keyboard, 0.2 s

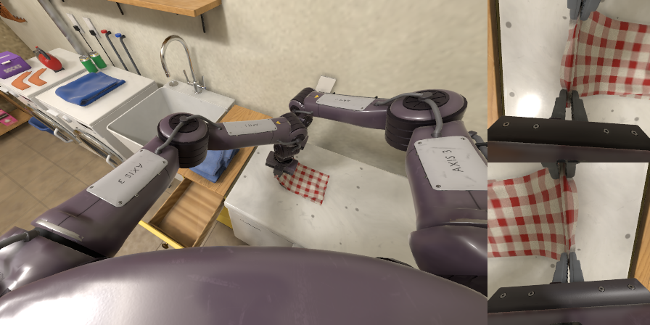R 208 613 465, 0 100 0, -90 0 44, 3. L 148 613 351, 5 99 9, 90 0 -44, 8. Base. Head 0 56. Camera 1542, 0 83 55, 100 0 0

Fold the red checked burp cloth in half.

R> r2 L> d1 r4 x2
